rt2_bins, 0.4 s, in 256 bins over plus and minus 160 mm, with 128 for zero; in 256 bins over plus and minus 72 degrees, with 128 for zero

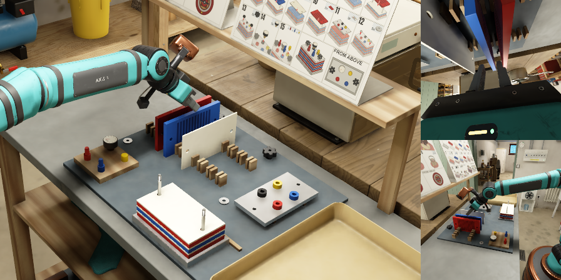R 818 67 151, 65 -4 -76, 6 100 0, 26. Base. Camera -331 -1087 1146, 60 56 -56, 71 -71 5

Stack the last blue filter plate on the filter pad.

0 128 127 127 128 128 128 195 128 128 128
